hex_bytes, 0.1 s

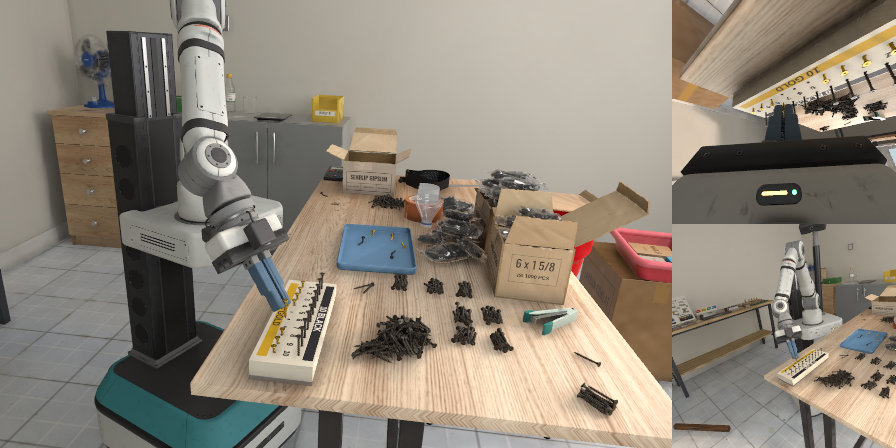R -70 343 640, 51 78 -36, 62 -5 78, 2. Base. Camera 412, 1 33 94, 100 -4 0

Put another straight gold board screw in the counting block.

8077FF8068048007F2FF0800800800
